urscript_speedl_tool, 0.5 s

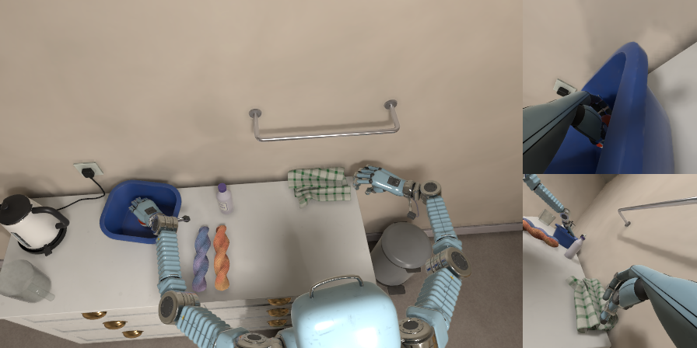R 361 1294 710, -30 94 16, -83 -34 44, 28, tips 16 65 127, 25 109 127, 6 109 127, -11 110 122, -28 113 106. L -467 1368 626, -21 97 -15, 59 0 -81, 87, tips 16 -37 127, 25 -141 128, 6 -141 128, -11 -141 123, -28 -144 106. Camera 2232, -2 86 52, 100 2 0

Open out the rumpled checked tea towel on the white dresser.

speedl(in_tool([0.007, 0.010, 0.019, 0.14, -0.05, 0.25]), a=5) # right
rq_move(197) # right
set_thumb([0.000, 0.011, 0.000]) # right
set_index([0.000, 0.003, 0.000]) # right
set_middle([0.001, 0.001, 0.000]) # right
set_ring([0.000, 0.000, 0.000]) # right
set_little([0.000, 0.000, 0.000]) # right
speedl(in_tool([-0.042, 0.017, -0.173, 0.00, 0.00, 0.00]), a=5) # left
rq_move(49) # left
set_thumb([0.000, 0.000, 0.000]) # left
set_index([0.000, 0.000, 0.000]) # left
set_middle([0.000, 0.000, 0.000]) # left
set_ring([0.000, 0.000, 0.000]) # left
set_little([0.000, 0.000, 0.000]) # left
